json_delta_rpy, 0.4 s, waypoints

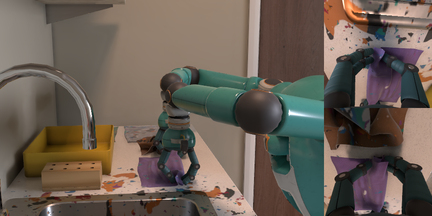R 467 -113 15, 0 1 -100, -100 -1 0, 29, tips 0 -22 143, 12 24 145, -12 24 145. L 479 117 14, 0 -1 -100, 100 0 0, 15, tips 0 16 142, 12 -17 144, -12 -17 144. Base. Camera 637 1159 412, -11 -98 -18, -99 11 -1

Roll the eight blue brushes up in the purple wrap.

{"right": {"position": {"x": -0.8, "y": -1.1, "z": -2.5}, "rotation": {"roll": 0.0, "pitch": 0.2, "yaw": 0.0}, "grip": 0.18, "thumb": {"thumb_x": 0.0, "thumb_y": 3.5, "thumb_z": 0.0}, "index": {"index_x": 0.0, "index_y": -4.4, "index_z": -0.3}, "middle": {"middle_x": 0.0, "middle_y": -4.4, "middle_z": -0.3}}, "left": {"position": {"x": 0.2, "y": -0.1, "z": -2.3}, "grip": 0.14, "thumb": {"thumb_x": 0.0, "thumb_y": 1.9, "thumb_z": 2.2}, "index": {"index_x": 0.0, "index_y": 0.4, "index_z": 1.8}, "middle": {"middle_x": 0.0, "middle_y": 1.3, "middle_z": 1.1}}, "base": {"forward": -0.1, "left": 0.2, "turn_left": 0.0}}
